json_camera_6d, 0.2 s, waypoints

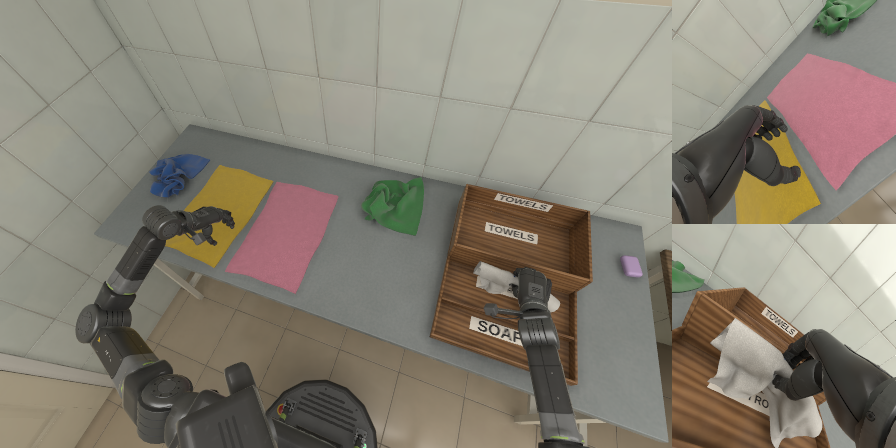R 516 162 918, 24 9 97, 28 -96 2, 7, tips 16 33 124, 21 56 125, 4 54 127, -13 52 121, -28 50 109. L -365 30 1031, 7 53 84, -53 73 -42, 59, tips 15 -10 125, 21 -84 125, 4 -84 125, -13 -85 122, -28 -87 109. Base. Camera 1010, -7 -53 -84
{"right": {"position": [0.516, 0.162, 0.918], "rotation": [-0.931, -0.262, 0.252, 0.277, -0.961, 0.023], "gripper": 0.007, "thumb": [0.016, 0.033, 0.124], "index": [0.021, 0.056, 0.125], "middle": [0.004, 0.054, 0.127], "ring": [-0.013, 0.052, 0.121], "little": [-0.028, 0.050, 0.109]}, "left": {"position": [-0.365, 0.030, 1.031], "rotation": [0.842, 0.419, -0.340, -0.535, 0.734, -0.419], "gripper": 0.059, "thumb": [0.015, -0.010, 0.125], "index": [0.021, -0.084, 0.125], "middle": [0.004, -0.084, 0.125], "ring": [-0.013, -0.085, 0.122], "little": [-0.028, -0.087, 0.109]}, "base": [0.000, 0.000, 0.000]}

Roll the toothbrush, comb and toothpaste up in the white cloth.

{"right": {"position": [0.517, 0.156, 0.915], "rotation": [-0.935, -0.199, 0.292, 0.206, -0.978, -0.005], "gripper": 0.000, "thumb": [0.016, 0.048, 0.119], "index": [0.020, 0.050, 0.123], "middle": [0.005, 0.047, 0.124], "ring": [-0.012, 0.053, 0.121], "little": [-0.028, 0.050, 0.109]}, "left": {"position": [-0.365, 0.030, 1.031], "rotation": [0.842, 0.418, -0.341, -0.535, 0.734, -0.419], "gripper": 0.060, "thumb": [0.015, -0.010, 0.125], "index": [0.021, -0.084, 0.125], "middle": [0.004, -0.084, 0.125], "ring": [-0.013, -0.084, 0.122], "little": [-0.028, -0.087, 0.109]}, "base": [0.000, 0.000, 0.000]}
